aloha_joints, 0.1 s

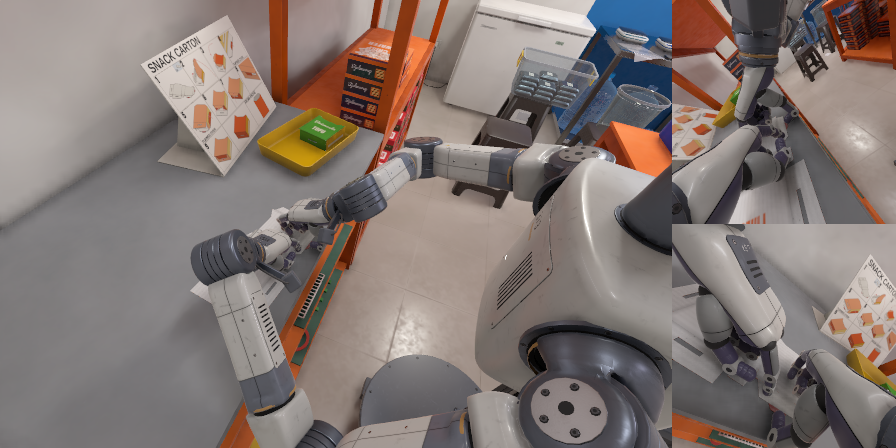R joints 62 25 -74 116 27 -98 77, 516 -27 1, 7 -1 -100, 100 -1 7, 30, tips 16 15 107, 16 77 107, 6 43 74, -10 40 66, -22 39 59. L joints 38 20 -26 99 71 -92 -42, 515 64 -1, 1 -12 -99, -7 99 -12, 0, tips 33 -78 95, 29 -111 121, 5 -40 64, -10 -37 59, -22 -38 55. Torso joints 562. Base. Camera 282 397 579, 24 -65 -72, -88 -45 11
[0.666, 0.353, -0.458, 1.720, 1.246, -1.603, -0.729, 0.00, 0.033, -0.078, 0.095, 0.029, -0.111, 0.121, 0.005, -0.040, 0.064, -0.010, -0.037, 0.059, -0.022, -0.038, 0.055, 1.081, 0.433, -1.289, 2.022, 0.471, -1.703, 1.352, 0.31, 0.016, 0.015, 0.107, 0.016, 0.077, 0.107, 0.006, 0.043, 0.074, -0.010, 0.040, 0.066, -0.022, 0.039, 0.059, 0.562, 0.000, 0.000, 0.000]

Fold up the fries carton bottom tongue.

[0.672, 0.351, -0.482, 1.711, 1.217, -1.610, -0.724, 0.00, 0.033, -0.078, 0.095, 0.027, -0.104, 0.124, 0.005, -0.040, 0.064, -0.010, -0.037, 0.059, -0.022, -0.038, 0.054, 1.086, 0.432, -1.283, 2.008, 0.477, -1.694, 1.342, 0.31, 0.016, 0.016, 0.107, 0.016, 0.077, 0.107, 0.006, 0.043, 0.074, -0.010, 0.040, 0.065, -0.021, 0.039, 0.059, 0.561, 0.000, 0.000, 0.000]
